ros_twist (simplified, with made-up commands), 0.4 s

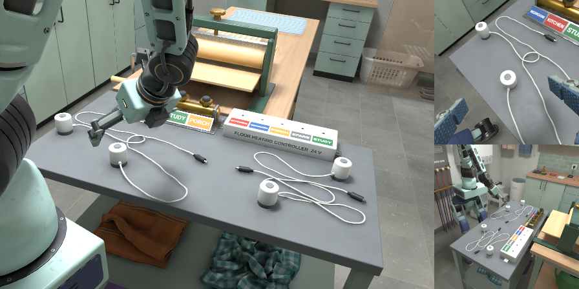R 373 114 123, 19 58 -79, 95 -32 0, 138. Base. Camera -116 -367 538, 74 39 -55, 51 -86 8

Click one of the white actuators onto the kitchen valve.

twist: {linear: {x: 0.013, y: 0.033, z: -0.057}, angular: {x: 0.00, y: 0.00, z: 0.00}}
gripper: {position: 0.092}
cmd_vel: {linear: {x: 0.000, y: 0.000}, angular: {z: 0.000}}
